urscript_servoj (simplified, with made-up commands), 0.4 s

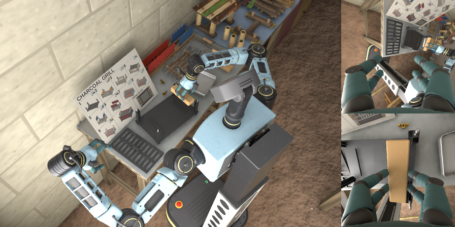R joints 83 48 -82 120 -94 84 -22, 416 -103 933, 8 17 -98, 7 -98 -17, 33, tips 19 -25 130, 19 25 131, -19 25 131, -19 -25 130. L joints 131 111 -96 103 -54 113 -57, 300 435 1099, 17 -62 -77, 28 -72 64, 66, tips 19 41 131, 19 -41 131, -19 -41 131, -19 41 131. Torso joints 658. Base. Camera -252 584 2157, 42 -38 -83, -64 -77 3
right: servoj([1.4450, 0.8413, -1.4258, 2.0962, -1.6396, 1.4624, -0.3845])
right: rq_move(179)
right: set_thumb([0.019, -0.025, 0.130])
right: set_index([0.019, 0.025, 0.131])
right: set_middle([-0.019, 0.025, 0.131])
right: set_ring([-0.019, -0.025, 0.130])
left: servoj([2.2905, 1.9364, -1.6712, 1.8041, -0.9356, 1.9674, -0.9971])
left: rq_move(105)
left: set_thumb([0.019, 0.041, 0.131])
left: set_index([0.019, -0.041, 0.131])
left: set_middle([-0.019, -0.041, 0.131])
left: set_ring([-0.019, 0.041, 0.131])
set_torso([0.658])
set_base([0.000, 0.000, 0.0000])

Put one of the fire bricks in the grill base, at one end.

right: servoj([1.3333, 0.8387, -1.5042, 2.0797, -1.7808, 1.3512, -0.3885])
right: rq_move(212)
right: set_thumb([0.019, 0.006, 0.116])
right: set_index([0.019, -0.019, 0.104])
right: set_middle([-0.019, -0.020, 0.104])
right: set_ring([-0.019, 0.019, 0.104])
left: servoj([2.2903, 1.9376, -1.6716, 1.8038, -0.9355, 1.9681, -0.9985])
left: set_index([0.019, -0.041, 0.132])
left: set_middle([-0.019, -0.041, 0.132])
left: set_ring([-0.019, 0.041, 0.132])
set_base([0.000, 0.000, 0.0001])
